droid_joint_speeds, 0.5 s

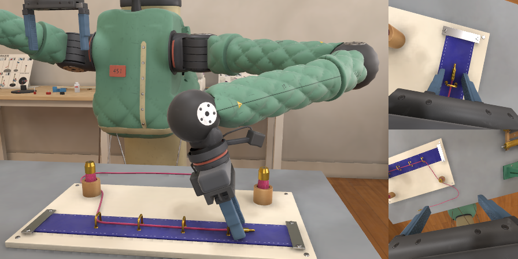R joints 110 29 -86 111 -69 96 -96, 628 19 341, 0 0 -100, 0 -100 0, 110. L joints 87 56 -95 102 72 -99 139, 776 420 30, -2 37 -93, 100 6 0, 40. Torso joints 487. Camera 1350 447 334, -96 -17 -23, -18 98 0

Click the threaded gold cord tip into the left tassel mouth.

[0.00, 0.00, 0.00, 0.00, 0.00, 0.01, 0.00, 0.49, 0.00, 0.00, 0.00, 0.00, 0.00, -0.01, 0.00, 1.00, 0.000]
